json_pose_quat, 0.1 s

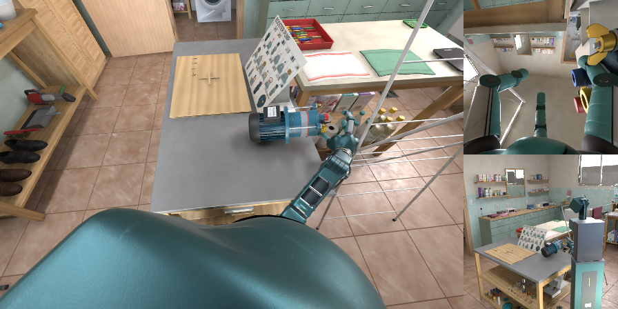R 725 -31 123, 90 42 11, -41 73 55, 79, tips 0 -33 153, 66 38 153, -29 17 153. Base. Head 34 57. Camera 92 39 627, 44 31 -84, 56 -83 0
{"arm": {"position": [0.725, -0.031, 0.123], "rotation": [0.649, 0.050, 0.666, 0.364], "gripper": 0.079, "thumb": [0.000, -0.033, 0.153], "index": [0.066, 0.038, 0.153], "middle": [-0.029, 0.017, 0.153]}, "base": [0.000, 0.000, 0.000], "head": [0.600, 0.999]}

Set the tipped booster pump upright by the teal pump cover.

{"arm": {"position": [0.723, -0.031, 0.129], "rotation": [0.641, 0.065, 0.666, 0.375], "gripper": 0.077, "thumb": [0.000, -0.034, 0.153], "index": [0.064, 0.037, 0.152]}}
